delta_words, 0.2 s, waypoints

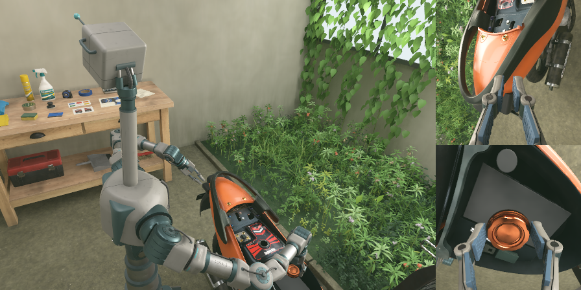R 385 1162 876, 1 100 1, 86 0 -51, 63. L -57 969 1268, 67 74 -1, -65 57 -50, 13. Base. Camera 1332, 2 51 86, 100 -4 0

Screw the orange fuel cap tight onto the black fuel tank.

R left 33 up 58 away 38 tipnear 1 close 9 L right 0 tipaway 0 B500500500
